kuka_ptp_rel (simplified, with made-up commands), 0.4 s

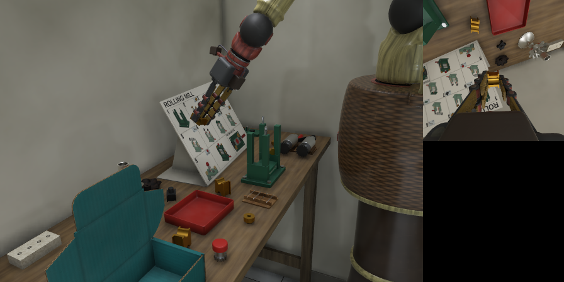R joints -43 -16 82 76 -68 19 -63, 520 340 238, 57 12 -82, 15 96 24, 27. Torso joints 383. Camera -4 1128 490, 50 -80 -33, -85 -52 -5

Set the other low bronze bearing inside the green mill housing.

PTP_REL {A1 3.14, A2 7.89, A3 -27.40, A4 27.27, A5 20.22, A6 -3.23, A7 -29.06}
GRIP(13.7)
